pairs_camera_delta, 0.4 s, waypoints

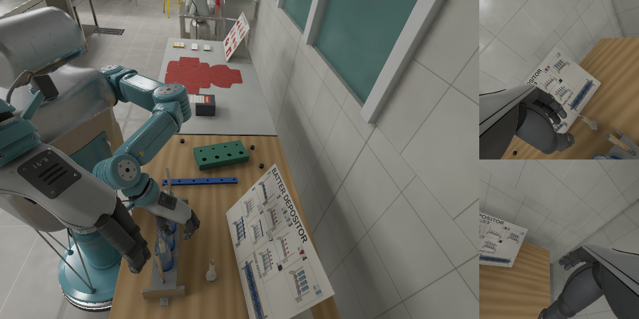R -174 98 327, -11 72 69, 91 35 -23, 96, tips 15 -12 123, 21 106 124, 4 106 125. L -155 181 640, -9 70 71, -100 -7 -6, 27, tips 15 -26 125, 24 -68 125, 7 -68 125. Base. Camera 856, 11 -72 -69

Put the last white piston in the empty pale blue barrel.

R: position x=+0 y=+0 z=+0 | L: position x=+77 y=+83 z=+72 rotation rx=-0.9 ry=-5.5 rz=-4.1 grip=+1 thumb thumb_x=+0 thumb_y=+0 thumb_z=+0 index index_x=+0 index_y=-1 index_z=+0 middle middle_x=+0 middle_y=+0 middle_z=+0 | base forward=+0 left=+0 turn_left=+0.0
